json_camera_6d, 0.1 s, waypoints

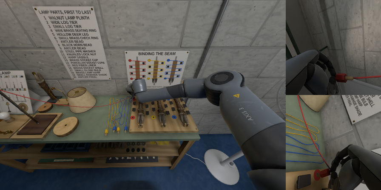R -68 -4 732, 20 45 87, -75 -50 43, 0, tips 17 37 108, 24 51 109, 6 44 69, -13 41 62. L -726 -318 -55, -87 -21 45, -25 97 -2, 0, tips 18 -38 107, 24 -52 109, 6 -44 69, -13 -41 61. Base. Head 0 40. Camera 1286, 0 -77 -64
{"right": {"position": [-0.068, -0.004, 0.732], "rotation": [-0.627, 0.742, -0.236, -0.752, -0.497, 0.433], "gripper": 0.000, "thumb": [0.017, 0.037, 0.108], "index": [0.024, 0.051, 0.109], "middle": [0.006, 0.044, 0.069], "ring": [-0.013, 0.041, 0.062]}, "left": {"position": [-0.726, -0.318, -0.055], "rotation": [0.428, 0.133, 0.894, -0.251, 0.968, -0.024], "gripper": 0.000, "thumb": [0.018, -0.038, 0.107], "index": [0.024, -0.052, 0.109], "middle": [0.006, -0.044, 0.069], "ring": [-0.013, -0.041, 0.061]}, "base": [0.000, 0.000, 0.000], "head": [-0.001, 0.697]}

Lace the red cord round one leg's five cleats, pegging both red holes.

{"right": {"position": [-0.068, -0.003, 0.738], "rotation": [-0.627, 0.742, -0.237, -0.752, -0.498, 0.432], "gripper": 0.000, "thumb": [0.018, 0.039, 0.107], "index": [0.024, 0.049, 0.108], "middle": [0.006, 0.044, 0.069], "ring": [-0.013, 0.041, 0.062]}, "left": {"position": [-0.725, -0.318, -0.055], "rotation": [0.428, 0.133, 0.894, -0.252, 0.967, -0.024], "gripper": 0.000, "thumb": [0.018, -0.039, 0.107], "index": [0.024, -0.051, 0.107], "middle": [0.006, -0.044, 0.068], "ring": [-0.013, -0.042, 0.060]}, "base": [0.000, 0.000, -0.001], "head": [-0.013, 0.697]}
